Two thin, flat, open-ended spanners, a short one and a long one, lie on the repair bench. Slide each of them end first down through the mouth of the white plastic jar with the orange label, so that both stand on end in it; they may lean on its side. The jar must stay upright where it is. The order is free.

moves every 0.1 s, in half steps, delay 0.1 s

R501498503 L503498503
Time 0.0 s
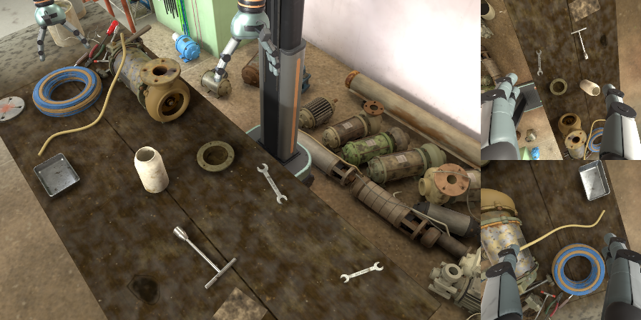C552 R341698526510595470407498463126t500425646i512574647m488574647e396673586 L496656438490596476408482464126t500575645i512426647m488426647e579611463

hold
hold
R500498504
hold
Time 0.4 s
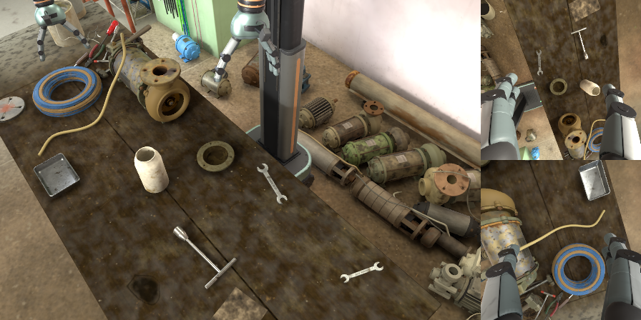C552 R341698526510595470407498463126t500425646i512574647m488574647e396673585 L496656438490597476408482464126t500575645i512426647m488426647e579611464

hold
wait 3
R499494502 L502498501t500499500i500501500m500501500
R493472497496500505500 L499500482498502504500t500491500i500509500m500509500
R483444489492500510500 L496502457497506507500t500488500i500512500m500512500
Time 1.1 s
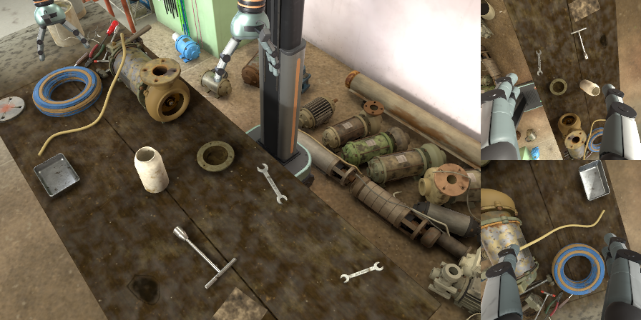C552 R341697526510595470407498463126t500425646i512574647m488574647e396673585 L495655437490596476408482464126t500574646i512427647m488427647e579610464

R472400478487500516500 L495508424494508508500t500489500i500511500m500511500e491554481
R467362471483500521500 L499514400492510508500t500492500i500511500m500511500e492520492
R466328473479500524500 L509518391491508507500t500494500i500511500m500511500e488542486
R471320481478500526500 L517522397491508505500t500494500i500511500m500511500e488558486
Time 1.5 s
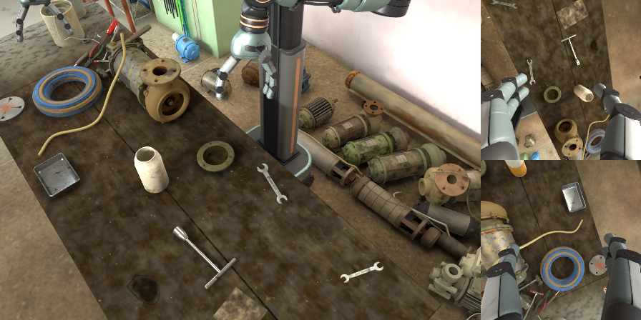C552 R334674521498592460409482464126t500425646i512574647m488574647e392664583 L494658419483595473408475471101t500560646i512442647m488442647e578620460

R481322488478500526500 L525528400488508502500t500494500i500511500m500511500e492534492
R489336495482500523500 L535534402487506499500t500493500i500511496m500511496e495522496
R496374500486500518500 L544540406488506497500t500492499i500511491m500511491e496510498
R499416502490500513500 L552542411489504495500t500492500i500513485m500513485e494518498
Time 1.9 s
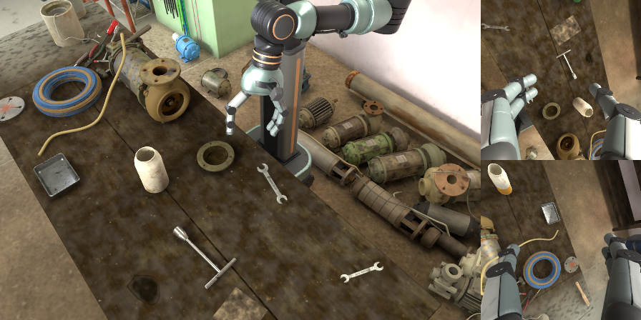C552 R330637517483583448413462467126t500425646i512574647m488574647e387647579 L500665397480593468407472477078t500553646i512457645m488457645e576629458

R499460502 L561548417489504491500t500491496i500511488m500511488e500504500
L568554420489504489500t500491493i500511493m500511493e504500502
L574554431490504487500t500491489i500510497m500510497e501492498
L573554444491504485500t500488487i500507499m500507499
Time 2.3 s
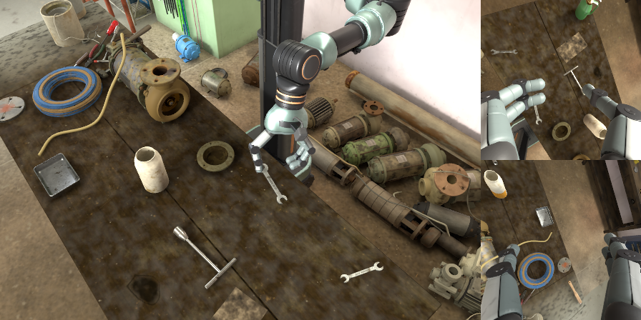C552 R330630517480581445415458469126t500425646i512574647m488574647e386641578 L513676378485592463404477482052t500541641i512472631m488472631e576630458

Re501496498 L576554452492504484500t500490491i500506500m500506500e498528499
L580554460494504484500t500492495i500505500m500505500e502520501
L586556466496504483500t500494499i500504500m500504500e503498503
L590554472497504481500t500495500
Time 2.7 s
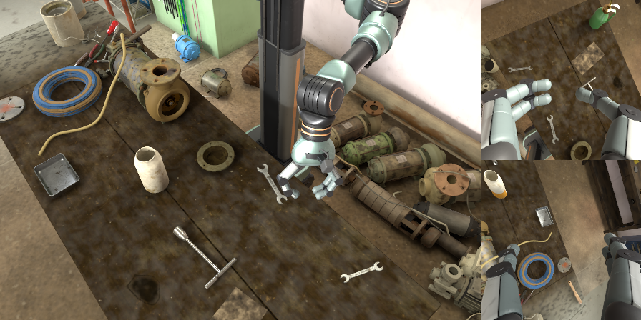C552 R330630517480581445415458469126t500425646i512574647m488574647e386641578 L529688367494591459402488486032t500528629i512480631m488480631e576633458

L591554479497504481500t500492500
L591554484500504480500t500495499i500502499m500502499e504532506
L593554491500506478500t500497500i500501500m500501500e500540506
L590554497500506478500t500499499i500502499m500502499
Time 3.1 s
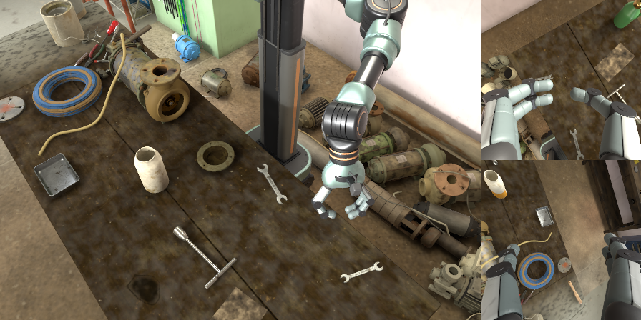C552 R330630517480581445415458469126t500425646i512574647m488574647e386642578 L549701361505591459401501490023t500521629i512482630m488482630e576635459

L580542501501504481500t500495497i500505498m500505498
L563536505502502486500t500499500i500499500m500499500
L545522506500502489500i500498501m500498501
L532514507501502492500
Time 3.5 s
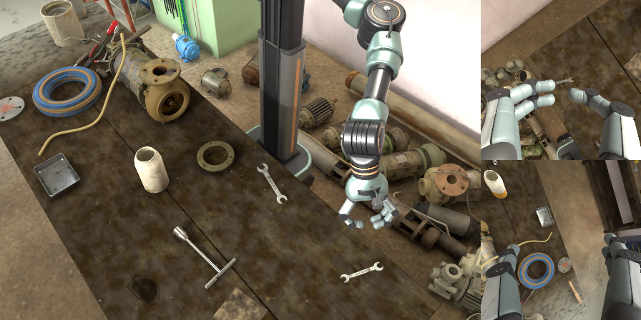C552 R330630517480581445415458469126t500425646i512574647m488574647e386641578 L565710360515590460401514493018t500519628i512484629m488484629e576642460

L518504508
hold
hold
hold
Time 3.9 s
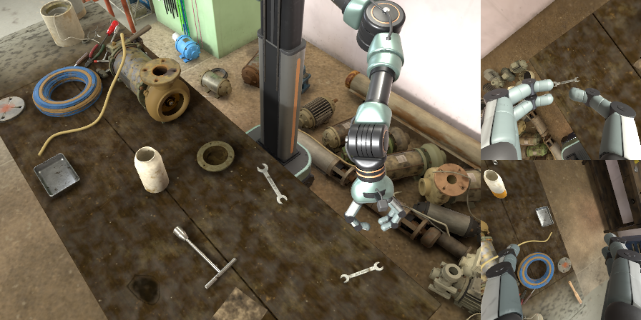C552 R330630517480581445415458469126t500425646i512574647m488574647e386641578 L568712361517590460402516494021t500520629i512482630m488482630e577643460

hold
hold
R501498507
R501496507
R501496507
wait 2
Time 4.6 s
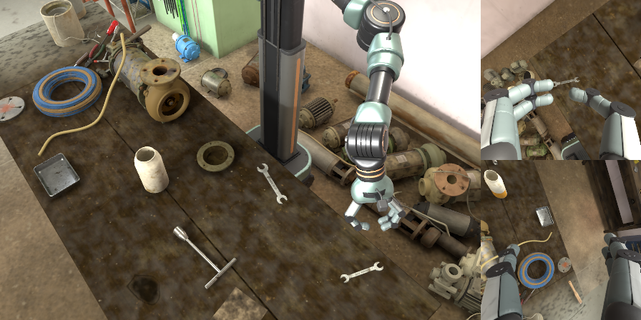C552 R330630517480581445415458469126t500425646i512574647m488574647e386641578 L568712361517590460402516494021t500520629i512482630m488482630e577643460

R500500504
R500504504 L502500505
R500512504e500512500 L502510505e500518500
R500522504e501524498 L501520507e500528500
R500532504e501532498 L500530506e500538500
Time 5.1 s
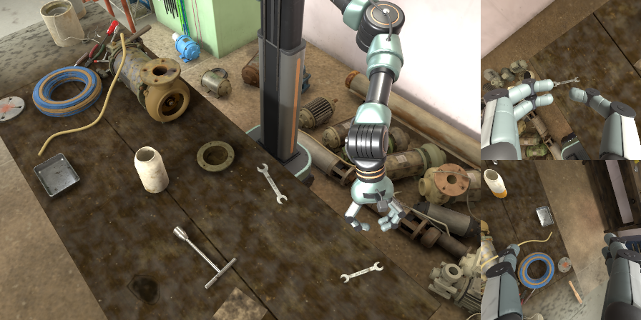C552 R330631517480581445415458469126t500425646i512574647m488574647e386643578 L568713361517590460402516494021t500520629i512482630m488482630e577645460

R501540503e500540500 L500538504498500499500e500546500
R501552503e502552501 L500550504e497560501
R501548503e500550500 L500546504e496558500
R500548504e500548500 L502546505e497556501
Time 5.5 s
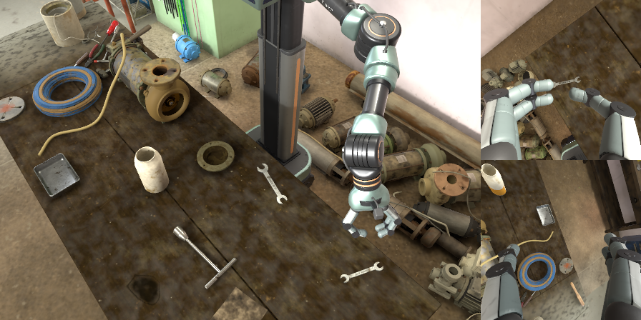C552 R330640517480581445415458469126t500425646i512574647m488574647e386652579 L568722360518590460402517494021t500520629i512482630m488482630e576654460

R500542504e500544500 L502540505e498550499
R502542505e500542500 L501540507e498550499
R502534505e501536498 L500532506e498542499
R500532504e501534498 L500532506e498540499
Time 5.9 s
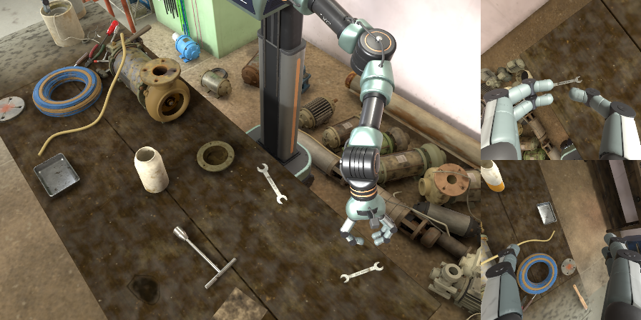C552 R330650517480581445415458469126t500425646i512574647m488574647e386662579 L568732360518590460402517494021t500520629i512482630m488482630e576664460

R500532504e501534498 L500532504e498540499
R501538503e501538498 L502536505e498546499
R501538503e501538498 L502536505e498544499
R501536503e501536498 L500532504e498540499
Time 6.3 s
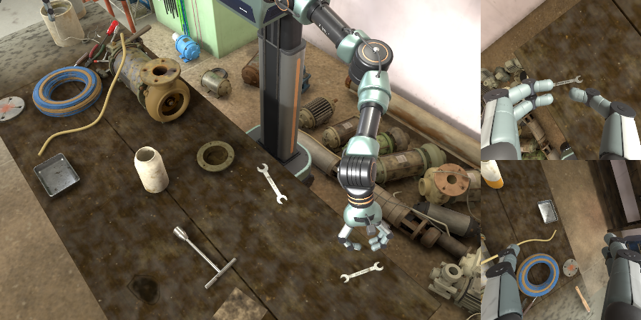C552 R330658518480581445415458469126t500425646i512574647m488574647e386669579 L568740361518590460402517494021t500520629i512482630m488482630e576672460

R500532504e500534500 L500530504e500538500
R500534504e500536500 L502532505e498540499
R500534504e500534500 L501532507e500542500
R500534504e500534500 L500532506e498540499
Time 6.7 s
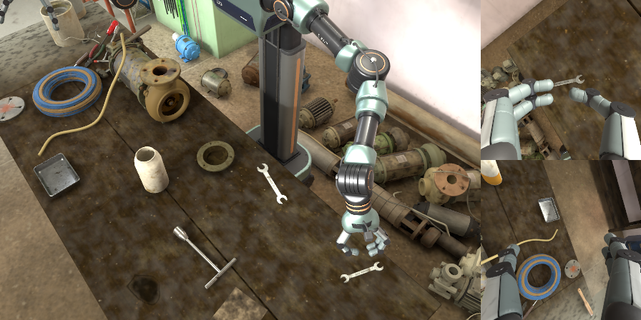C552 R330666517480581445415458469126t500425646i512574647m488574647e386677579 L568748361518590460402517494021t500520629i512482630m488482630e576680460

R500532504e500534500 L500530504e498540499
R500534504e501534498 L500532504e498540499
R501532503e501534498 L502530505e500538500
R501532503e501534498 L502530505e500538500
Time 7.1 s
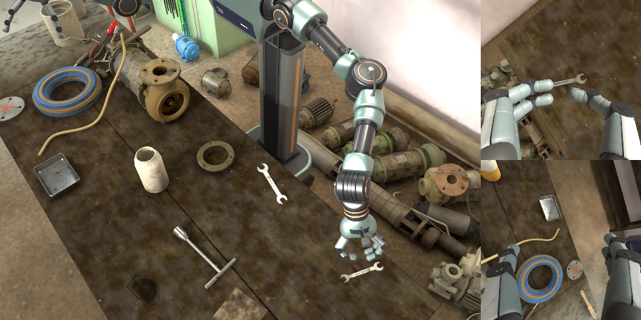C552 R330673518480581445415458469126t500425646i512574647m488574647e386685579 L568755361518590460402517494021t500520629i512482630m488482630e576687460

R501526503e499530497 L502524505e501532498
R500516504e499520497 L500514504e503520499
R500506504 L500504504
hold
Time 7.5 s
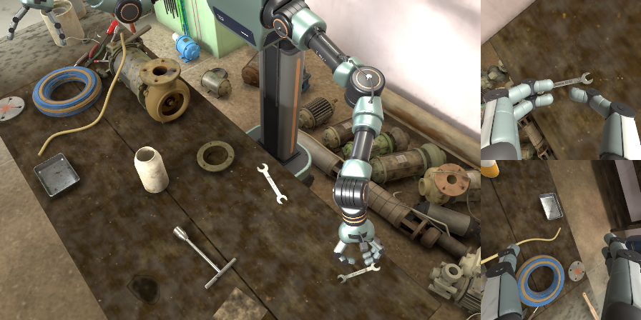C552 R330679517480581445415458469126t500425646i512574647m488574647e386691578 L568761361518590460402517494021t500520629i512482630m488482630e577693460

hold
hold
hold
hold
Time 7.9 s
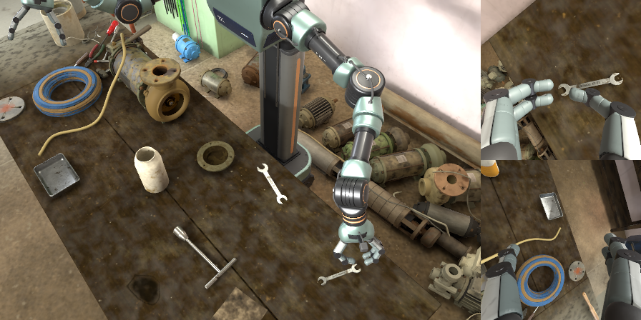C552 R330679518480581445415458469126t500425646i512574647m488574647e386691578 L568761361518590460402517494021t500520629i512482630m488482630e577693460

L493504495
L484510487
L473518482
L472520480
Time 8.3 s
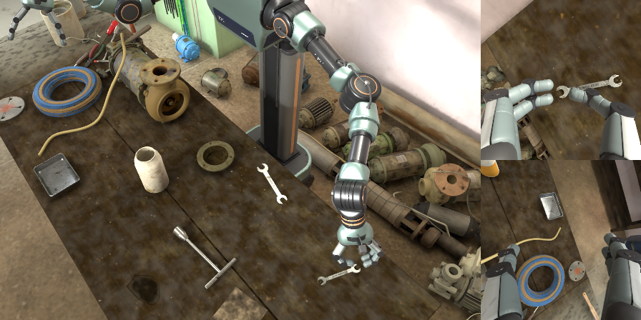C552 R330679518480581445415458469126t500425646i512574647m488574647e386691578 L566763359517590460402516494021t500520629i512482630m488482630e573700460

L472524480
L475524481
L478528484500502500500
L482532486
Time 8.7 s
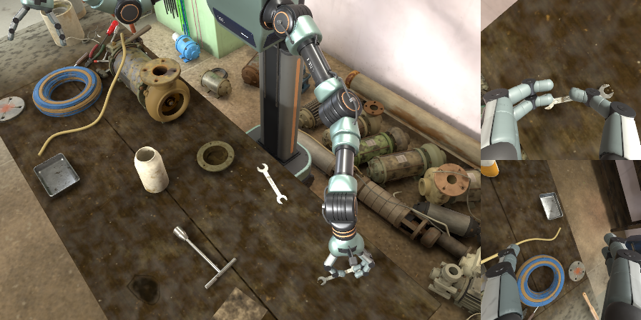C552 R330679517480581445415458469126t500425646i512574647m488574647e386691578 L560768354517590460402516494021t500520629i512482630m488482630e560709456

L489530491
L494524500
L500518504
L502514505
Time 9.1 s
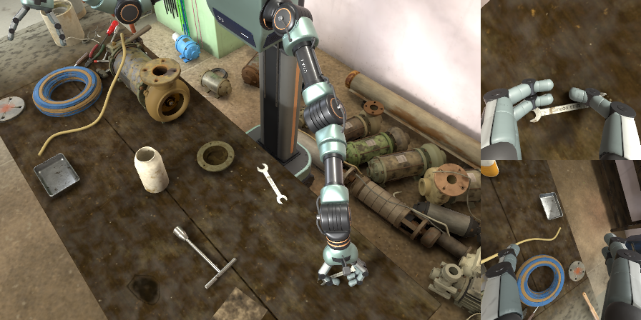C552 R330679517480581445415458469126t500425646i512574647m488574647e386691578 L558775351517590460401516495021t500520629i512482630m488482630e550711454

L502514505
Lt500501502
L502514505
L502514505501500498500m500500501
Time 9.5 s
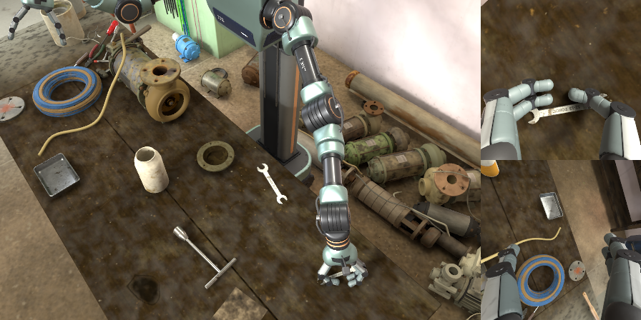C552 R330679518480581445415458469126t500425646i512574647m488574647e386691578 L557775351517590459401516495020t500519628i512482630m488481630e549710453

Lt500502503
hold
L502510510503500499500m500500501
L499502517504500500500t500503503
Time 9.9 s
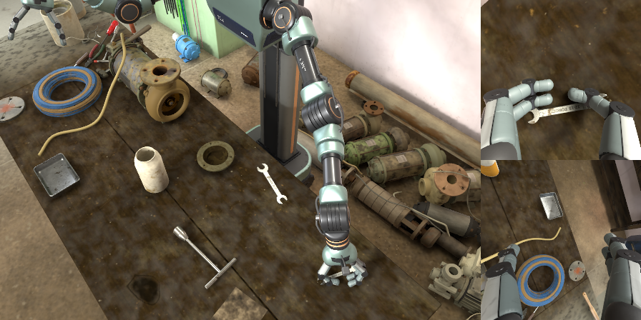C552 R330679518480581445415458469126t500425646i512574647m488574647e386691578 L557775351517590459401516495020t500518628i512482630m488481630e549711453

L495498528508500501500t500503503m500501501
L490498539508500501500
L486500550508500501500t500503503
L483500556509500504500t500503502
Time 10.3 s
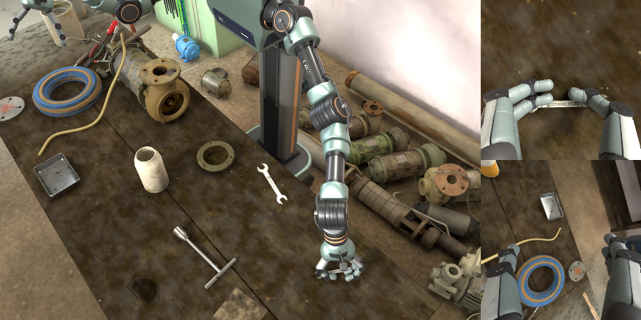C552 R330679517480581445415458469126t500425646i512574647m488574647e386691578 L556775356516592464401516496021t500519630i512482630m488482631e555712456

L486502548509500504500
L489502537
L493502523504500502500
L496502514m500500499
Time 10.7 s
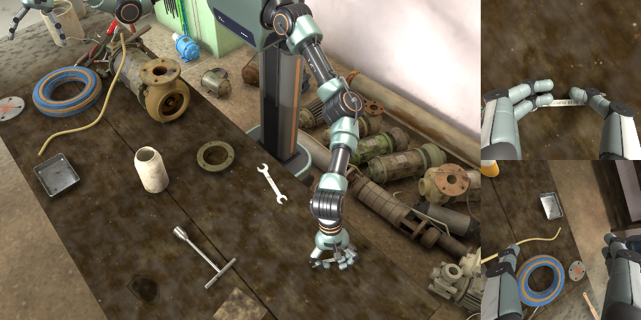C552 R330679518480581445415458469126t500425646i512574647m488574647e386691578 L553775364514593467401514496021t500520631i512482630m488482631e565712460

Lt500502500
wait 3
Lt500501501m500499501
hold
L500496504
L501488503
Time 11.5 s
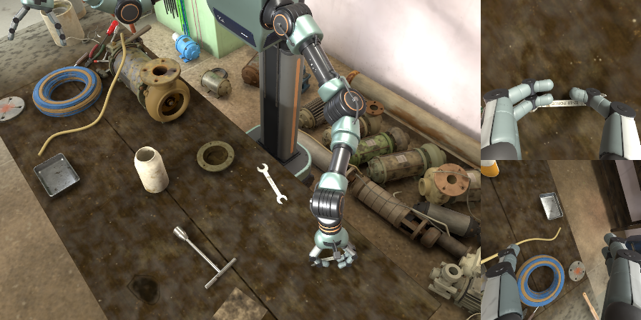C552 R330679518480581445415458469126t500425646i512574647m488574647e386691578 L552775365514594468401513496022t500521630i512482630m488482631e566711460

L503474499
L503462499t500499499
L500464504504516495500
L498480510511540489500
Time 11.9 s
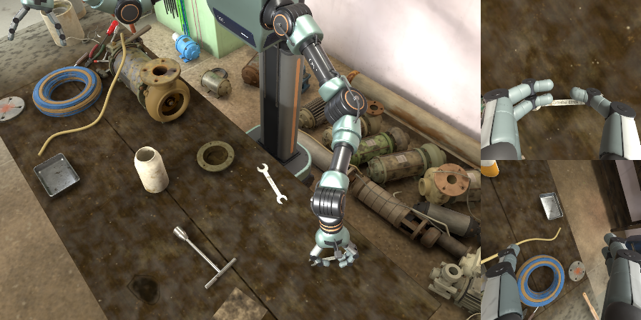C552 R330679517480581445415458469126t500425646i512574647m488574647e386691578 L553771364514594468401513496023t500521630i512482630m488481631e566709459

L495490511512558488500
L495494511512562488500
L498492510512562488500
L497490512512564488500
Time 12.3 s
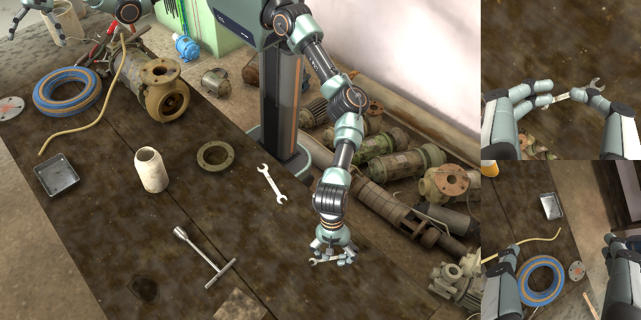C552 R330679517480581445415458469126t500425646i512574647m488574647e386691578 L552768365511595471408520533022t500520630i512482630m488481631e567707459

L495490511510564487500
L495492513509564489500
L495492513511564489500
L494490515508562490500
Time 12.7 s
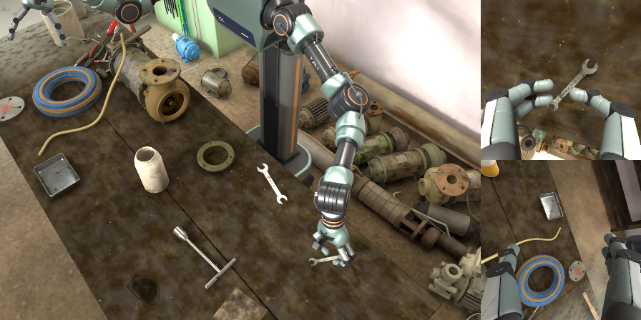C552 R330679518480581445415458469126t500425646i512574647m488574647e386691578 L550767367507597475435524572022t500520630i512482630m488481631e568706459

L494490515508558492500
L496492516505548493500
L495496513504536495500
L494500510503526497500
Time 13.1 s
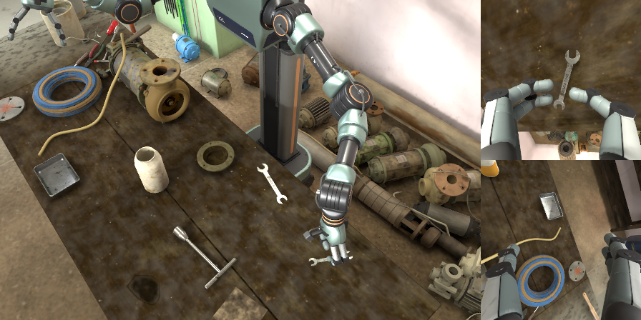C552 R330679517480581445415458469126t500425646i512574647m488574647e386691578 L549766369503598478471522593022t500520630i512482630m488481631e569704459

L496500509503516499500
L500500506
hold
hold
